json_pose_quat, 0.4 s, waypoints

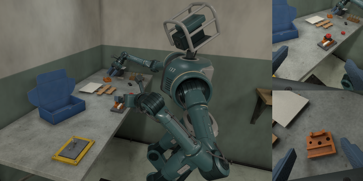R 564 -550 63, 58 37 -73, 54 -84 0, 86. L 319 277 237, 43 -84 -34, -90 -41 -14, 110. Base. Camera 261 998 585, 4 -92 -39, -100 -6 4
{"right": {"position": [0.564, -0.550, 0.063], "rotation": [0.104, -0.891, -0.264, -0.355], "gripper": 0.086}, "left": {"position": [0.319, 0.277, 0.237], "rotation": [0.262, 0.664, -0.476, 0.513], "gripper": 0.110}, "base": [0.000, 0.000, 0.000]}

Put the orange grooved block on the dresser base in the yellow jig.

{"right": {"position": [0.590, -0.535, 0.019], "rotation": [0.103, -0.891, -0.265, -0.354]}}
